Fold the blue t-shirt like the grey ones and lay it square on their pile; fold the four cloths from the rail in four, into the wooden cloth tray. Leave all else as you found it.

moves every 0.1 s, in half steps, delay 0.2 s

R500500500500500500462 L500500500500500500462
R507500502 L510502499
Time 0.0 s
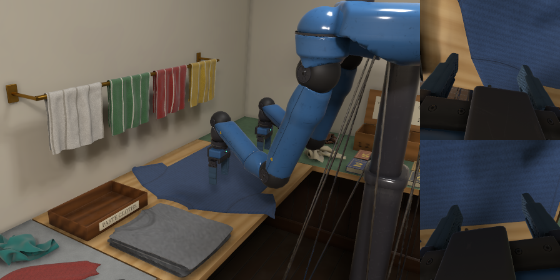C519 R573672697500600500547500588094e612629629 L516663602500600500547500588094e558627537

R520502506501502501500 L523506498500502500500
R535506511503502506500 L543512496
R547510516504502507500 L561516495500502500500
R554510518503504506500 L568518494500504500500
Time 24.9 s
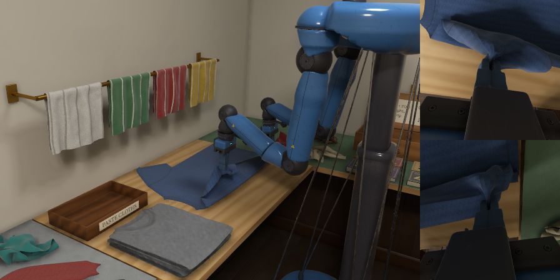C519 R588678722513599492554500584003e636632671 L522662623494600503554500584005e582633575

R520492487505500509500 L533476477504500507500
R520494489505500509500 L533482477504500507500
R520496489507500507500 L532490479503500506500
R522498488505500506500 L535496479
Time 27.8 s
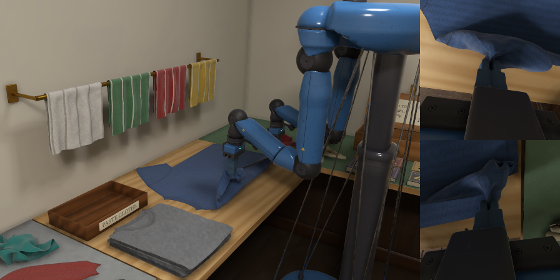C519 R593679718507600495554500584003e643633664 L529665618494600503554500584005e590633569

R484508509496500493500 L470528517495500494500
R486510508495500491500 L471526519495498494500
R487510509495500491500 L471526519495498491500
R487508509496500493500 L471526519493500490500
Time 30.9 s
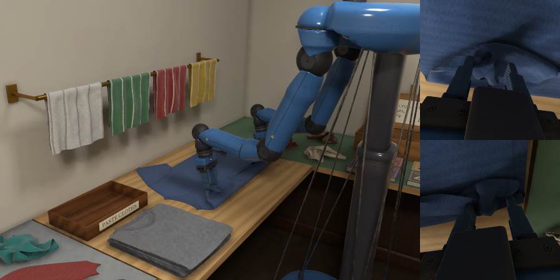C519 R583686724525596485554499584050e627629679 L509685631519597488554500584051e562627590

R469486520515500522500 L471486519512500519500
R468480519516500523500 L472480517512500519500
R475480515513500520500 L478480515511500515500
R483482511511500517500 L487484509507500510500
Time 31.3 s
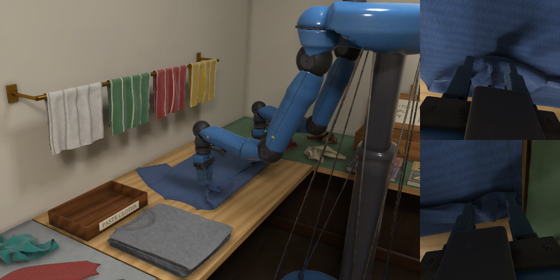C519 R576684729510599494554499584050e628630678 L503683635507600495554500584051e562627590

R490490507 L493490504504500507500
hold
hold
hold
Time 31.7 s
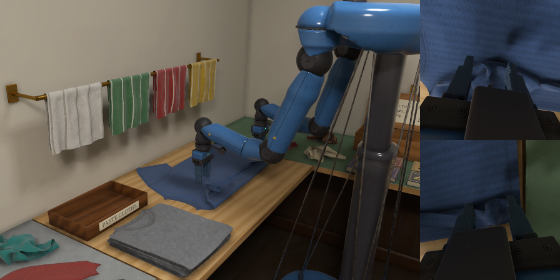C519 R573681731501600500554499584050e630631676 L500680637499600500554500584051e564628589

R506494492501500501530 L514496498500500500530
R512488481 L530490497
R518482470 L547486495
R524480461 L560484491
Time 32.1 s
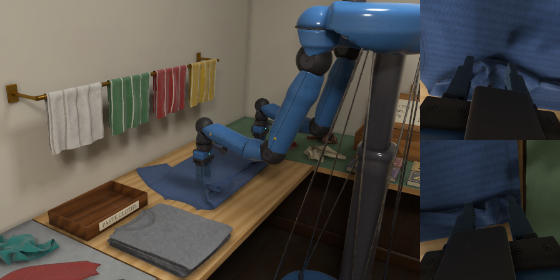C519 R573680730500600501554499584050e631631676 L502679637500600500554500584051e565628588

R526484460499500501500 L564488487500502497500
R526490460 L563492486
R526496460 L560496483
R526500460 L560500483
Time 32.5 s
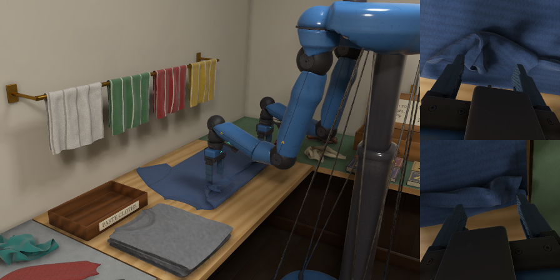C519 R578676722499600500554500584080e636632670 L515676635500600500555500584081e573631584

R526502460 L560502480
R526504463 L559504478
R521504470 L549506482
R515504478 L533506489
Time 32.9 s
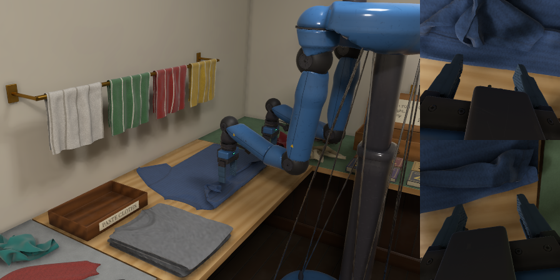C519 R584676713499600500554500584080e644633663 L528676630500600500555500584081e582633576

R508504488 L516504494
hold
L500500500
hold
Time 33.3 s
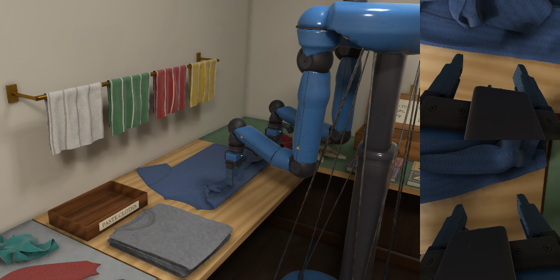C519 R587677709499600500554500584080e648633660 L534677628500600500555500584081e588633571

R500500500 L500500500
R499510499 L500510500
R496520498 L500520500
R489530500 L498530504
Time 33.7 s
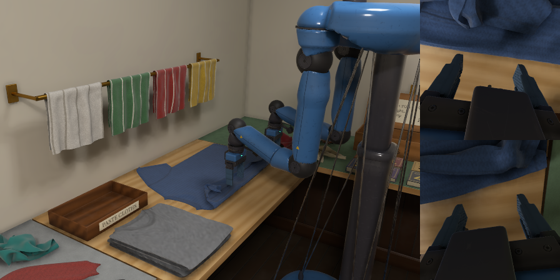C519 R586678709499600500554500584080e648633660 L534677628500600500555500584081e588633571

R484536501 L494536508
R484534504 L490534509
R483528508 L485530511
R481522509 L482524513
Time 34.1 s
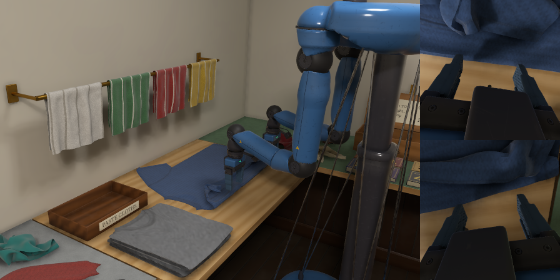C519 R584685709500600500554500584080e648633660 L533685629501600500555500584081e588633571

R480518511 L478516515500498503500
R477510513 L472510517
R475504515 L469506520500500500500
R475504515 L467502520
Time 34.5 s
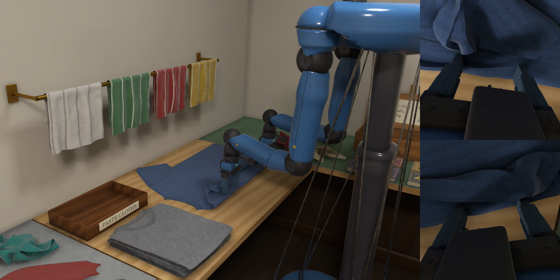C519 R580690711500600500554500584080e644633663 L529689632500600500554500584081e585633574

R474502516 L467500520
R475500517 L467500520
R475498517 L468500521
R474498516 L468498521
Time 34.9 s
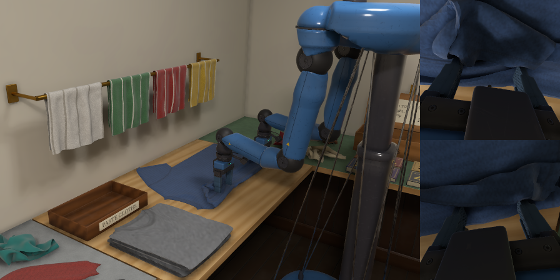C519 R574690714500600500554500584080e639633666 L522690637500600500554500584081e579632580

R474500516 L468498521
R477500516 L468498521
R477500516 L468500519
R475498515 L468500519
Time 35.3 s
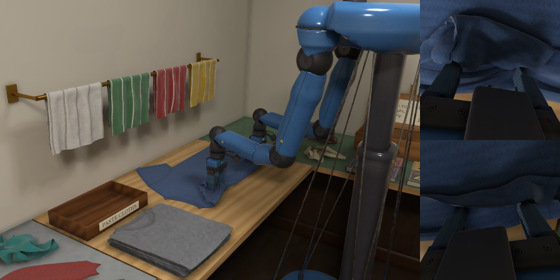C519 R569690718500600500554500584080e634632670 L515690641500600500554500584081e573631585

R475498515 L468498521
R477500516 L468498521
R477500516 L467500520
R477500513 L467500520
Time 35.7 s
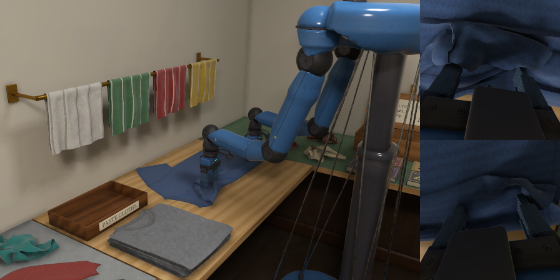C519 R563690722500600500554500584080e629631674 L508690646500600500554500584081e566628591

R477498513 L469498520
R483500511 L477498516
R488498508 L483500511
R496500504 L491500505
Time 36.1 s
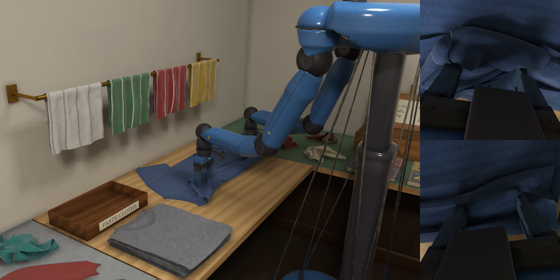C519 R558690725500600500554500584080e624629678 L501690650500600500554500584081e560625596

hold
hold
hold
hold
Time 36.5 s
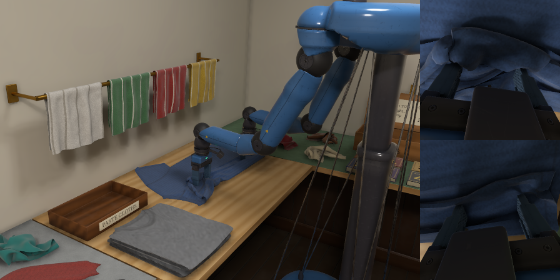C519 R557690726500600500554500584080e622628679 L499690651500600500554500584081e558624598

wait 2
R504498496 L506500495
R510498493 L513500491
R517500489 L523500487
R522500485500502497500 L530500483
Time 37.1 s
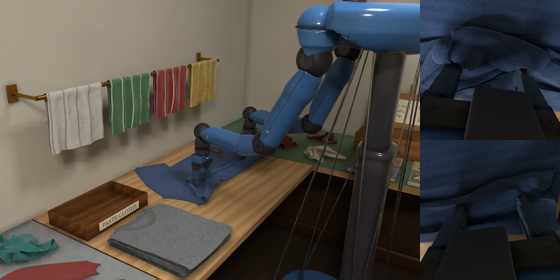C519 R558690725499600500554500584080e623629678 L500690651500600500554500584081e558624598

R523498484 L532498479
R523498484500500500500 L532500479
R525500485 L533502480
R525500485 L533500480
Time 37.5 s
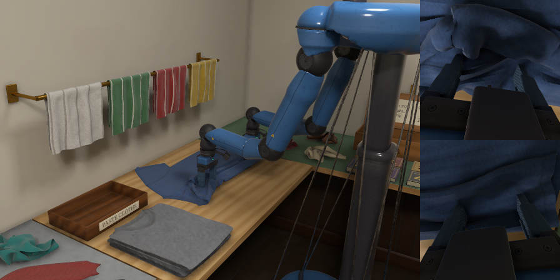C519 R562690722500600500555499584080e626630676 L506690647500600500554500584081e564627593

R523500484 L532500479
R523500484 L531500480
R523498484 L531500480
R523500484 L532500479
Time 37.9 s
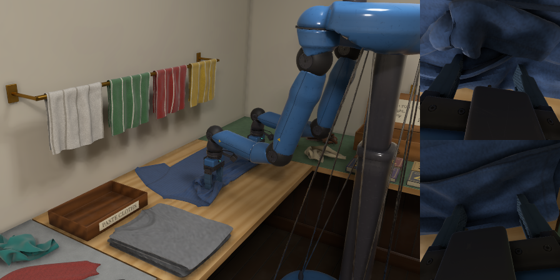C519 R567690719500600500555500584080e632632672 L513690642500600500554500584081e570630588

R523500484 L532500479
R525500485 L532500481
R525500485 L533500480
R523500484 L532500479
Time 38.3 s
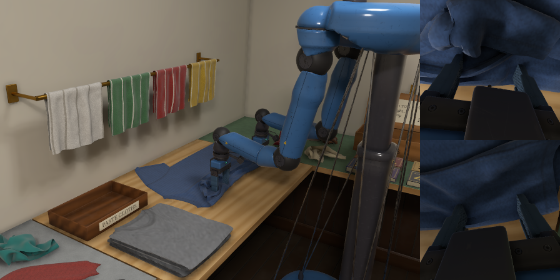C519 R573690715500600500555500584080e637633668 L520690638500600500554500584081e576632582

R523500484 L531500480
R523500484 L531500480
R520500487 L525500483
R514500492 L517500489
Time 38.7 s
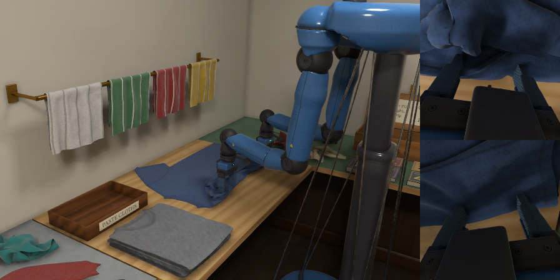C519 R578690712500600500555500584080e642633665 L527690633500600500554500584081e582633577

R507500496 L510502493500500500500
hold
L500500500
hold
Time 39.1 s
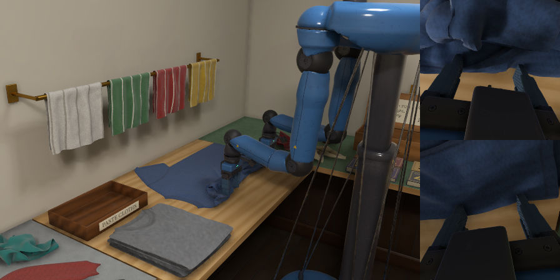C519 R581690710500600500555500584080e645633662 L530690631500600500554500584081e585633573

hold
hold
R500502500 L500502500
R500504500
R500504500
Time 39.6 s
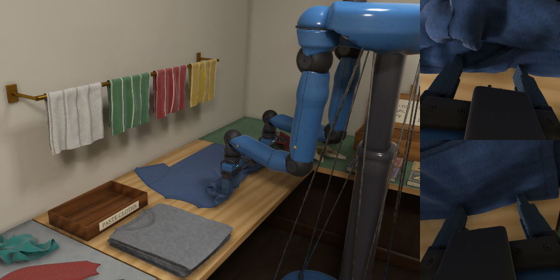C519 R580690710500600500555500584080e645633663 L530690631500600500554500584081e585633573

R500504500
R501504499 L500502500
hold
R500502500
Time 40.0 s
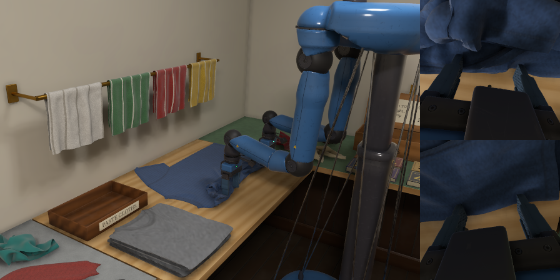C519 R580691710500600500555500584080e644633663 L530690631500600500554500584081e585633573

hold
R500502500
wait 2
R503502497 L504502499
R509502495 L509502495
R516502491 L515502489
R522502485 L522502485
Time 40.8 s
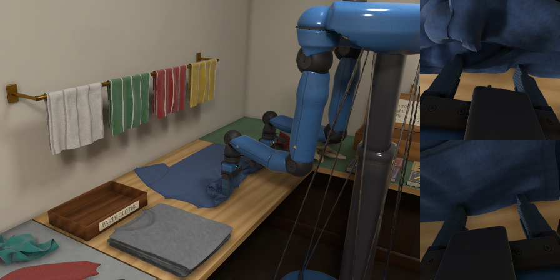C519 R581691710500600500555500584080e645633662 L531691631500600500554500584081e586633573

R528502483 L528502483
R529502481 L529502481501500499500
R529502481499500499500 L528502483
R529502481 L528502483
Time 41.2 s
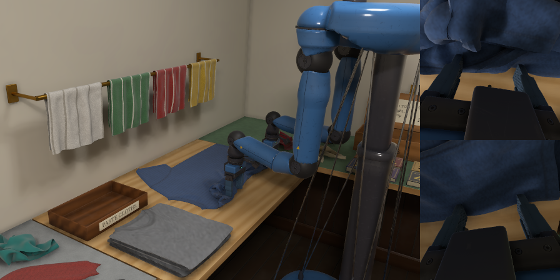C519 R585691707500600500555500584080e649633659 L535691628499600500554501584081e589633570

R529504481 L528504483
R529504481 L528504483
R528502483 L526502484
R523504487 L520502487
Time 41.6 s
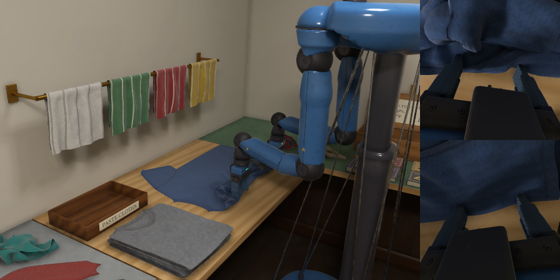C519 R590691704500600500554500584080e654633655 L541691625500600500554500584081e593633564

R514504492 L513504491
L507502496
hold
hold
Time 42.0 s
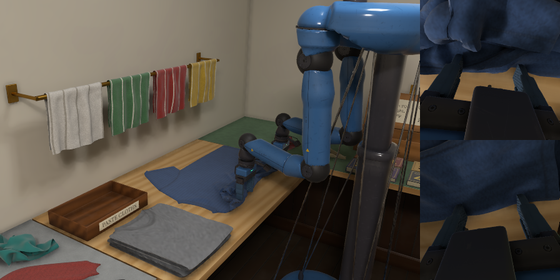C519 R595691701500600500554500584080e658632652 L545691622499600500554500584081e596633561

hold
R507502496 L506504497
R514502492 L513504493
R520504487 L520502487
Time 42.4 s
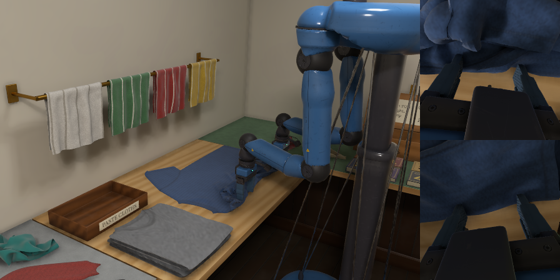C519 R595691701500600500554500584080e658632652 L545691622500600500554500584081e597633560

R528504483 L528502483
R531502480 L529504481
R529502481 L529504481
R528504483 L528502483
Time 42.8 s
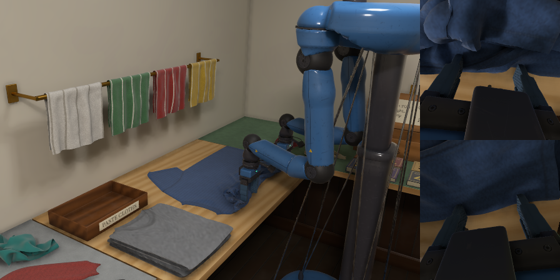C519 R599691698500600500555500584080e662631649 L549691619499600500554500584081e599632557

R529504481 L528502483
R529502481 L529502481
R529502481 L528502483
R526504484 L525504485
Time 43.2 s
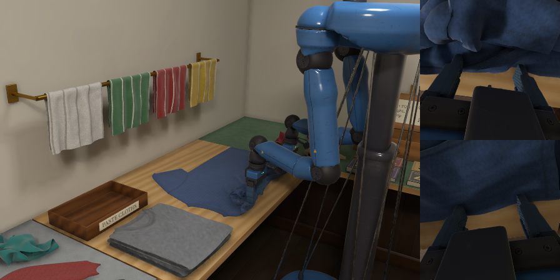C519 R605691694500600500554500584080e667630645 L555691615499600500554500584081e602630551

R519504488 L517502489
L510502493500500497500
R504504499
hold
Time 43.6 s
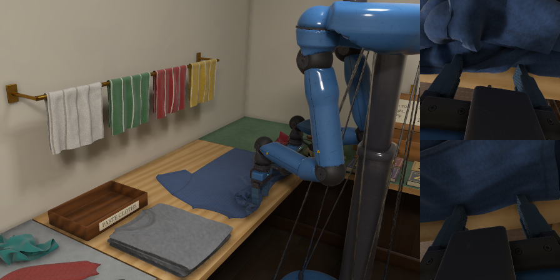C519 R609691691500600500554500584080e671628641 L560691612500600500554500584081e605629547

hold
R504488499 L501490499
R503472500 L500474500
R500454500 L500456500
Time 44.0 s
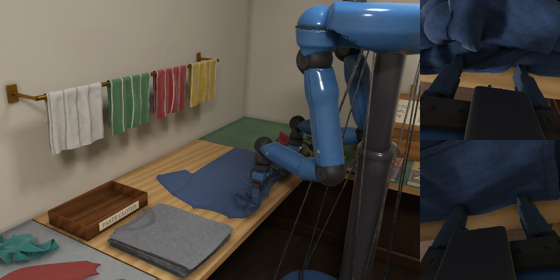C519 R610691691500600500554500584080e671628641 L560690612500600500555500584081e605629546

R499442501500498497500 L500446500500498500500
R491440505 L493442495
R483444511500500500500 L486444491
R480456513 L485456489
